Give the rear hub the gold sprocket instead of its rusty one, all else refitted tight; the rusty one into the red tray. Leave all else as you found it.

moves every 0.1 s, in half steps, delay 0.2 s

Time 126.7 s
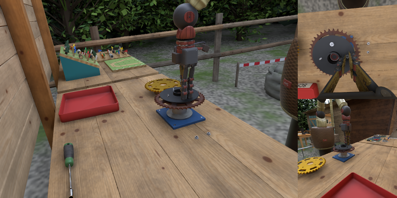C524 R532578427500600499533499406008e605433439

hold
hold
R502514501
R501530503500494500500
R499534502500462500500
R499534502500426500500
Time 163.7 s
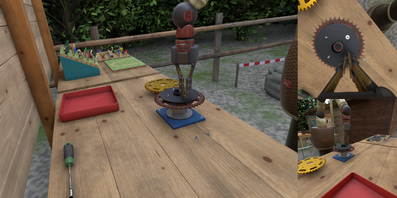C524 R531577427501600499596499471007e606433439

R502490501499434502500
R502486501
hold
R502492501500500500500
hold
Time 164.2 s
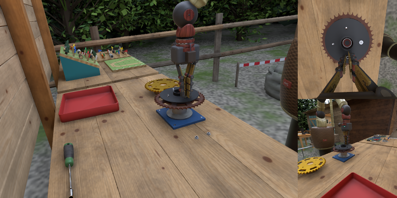C524 R531575426500600499593500536007e606432439

hold
R503490504
R503486504
R504484502
R504488500
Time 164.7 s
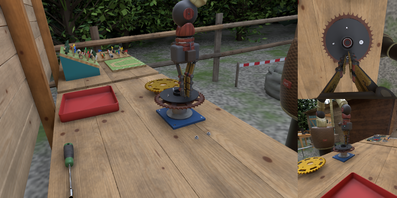C524 R531574426500600499593500536007e607431439

R505480489500506500500
R508470475500516500500
R515470445500532500500
R523482420500544500500
R529494399500554500500
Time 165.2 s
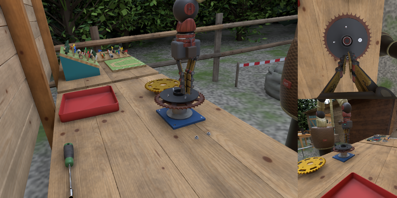C524 R532570423500600499596500529007e609428436

R530496392500560500500
R529498390498564499500
R529506394498562499500
R524538414498550499500
R519570438497536501500
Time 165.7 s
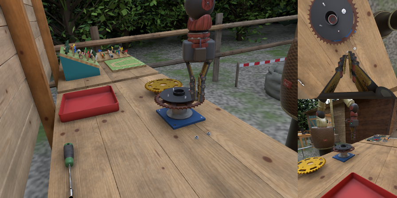C524 R538569397500600500598500480007e612429422

R510594469497520501500
R505596489
R503588504
R502576505
R503562504
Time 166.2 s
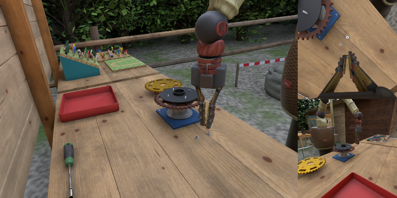C524 R541589385500600500591500459007e607443415

R504552502
R502536501
R503524504500500500515
R501510503
hold
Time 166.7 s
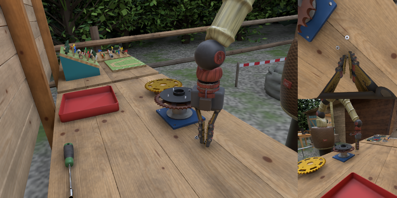C524 R541602386500600500591499459007e603451413

hold
hold
hold
hold
hold
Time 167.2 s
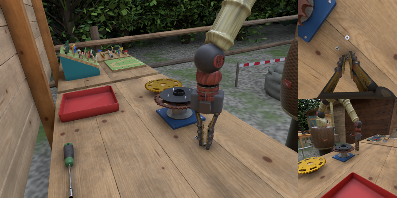C524 R541604386500600500591499459018e603453413

hold
hold
R504476502499500502497
R504454502
R501428503
R503416504
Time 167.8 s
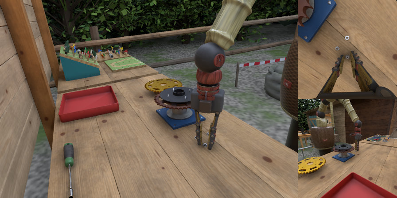C524 R541600386500600499591500459022e604449414

R501402503
R500394504
R501392516501506498500
R501400534501512498500
R499432566501526498500
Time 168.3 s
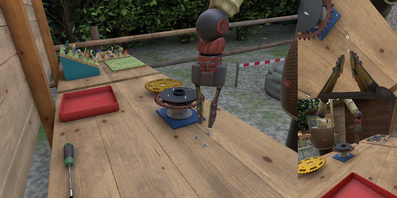C524 R541577387499600499591500458019e611433417

R499468595499536497500
R496494614499544497500
R495498615500544500500
R496498614502544501500
R502498612503544499500
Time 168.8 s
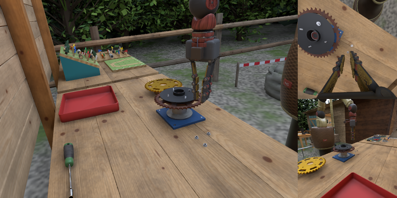C524 R540569409500600498575499433019e613426430

R500496606501542498500
R499498599500540500500
R497500589502534501500
R498502577502530501500
R499510557502522501500
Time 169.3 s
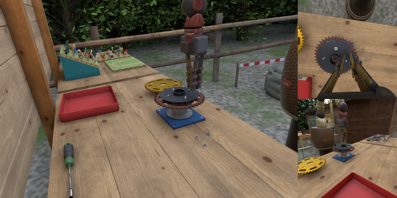C524 R539569434500600499547499412019e613424443

R501518540500516500500
R501524521
R503520508
R504512502
hold
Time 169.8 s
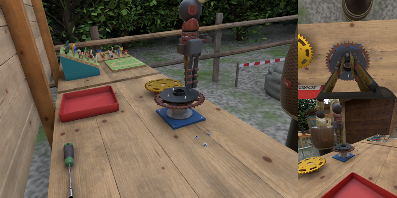C524 R539574443500600499536499407019e610427448

hold
R504496502
hold
hold
hold
hold
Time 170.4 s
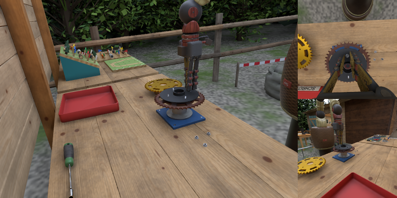C524 R539575443500600499536499407019e610427447

hold
R502502501
R502508501
R502512501
R502510501
hold
R504500502
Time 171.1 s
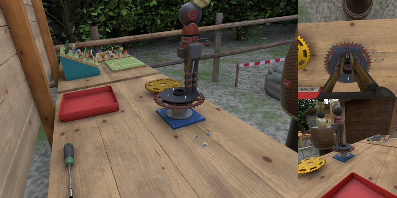C524 R539577443500600499536499407019e609429447

R504498502500500500491
R504498502500500500481
hold
hold
hold
hold
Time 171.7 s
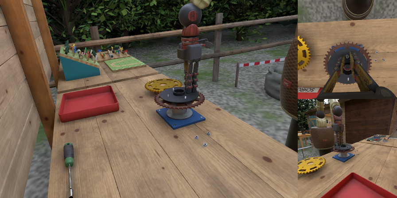C524 R539578443500600499536499407012e609429447

hold
hold
hold
hold
R503516499
R503532499500494500500
